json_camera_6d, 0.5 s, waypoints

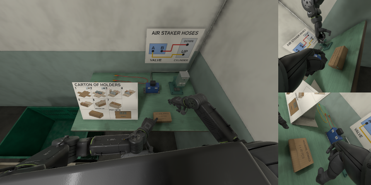R 237 105 677, 6 65 76, -56 -60 57, 31, tips 13 9 91, 13 70 92, 5 36 63, -8 34 56, -17 33 50. L 76 205 630, 15 25 96, -57 81 -13, 0, tips 28 -66 79, 24 -92 102, 4 -34 54, -8 -32 49, -18 -32 46. Base. Camera 740, 0 -58 -82
{"right": {"position": [0.237, 0.105, 0.677], "rotation": [-0.824, 0.463, -0.328, -0.563, -0.603, 0.565], "gripper": 0.031, "thumb": [0.013, 0.009, 0.091], "index": [0.013, 0.070, 0.092], "middle": [0.005, 0.036, 0.063], "ring": [-0.008, 0.034, 0.056], "little": [-0.017, 0.033, 0.050]}, "left": {"position": [0.076, 0.205, 0.630], "rotation": [0.807, 0.528, -0.264, -0.571, 0.811, -0.127], "gripper": 0.000, "thumb": [0.028, -0.066, 0.079], "index": [0.024, -0.092, 0.102], "middle": [0.004, -0.034, 0.054], "ring": [-0.008, -0.032, 0.049], "little": [-0.018, -0.032, 0.046]}, "base": [0.000, 0.000, 0.000]}

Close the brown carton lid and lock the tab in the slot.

{"done": true}
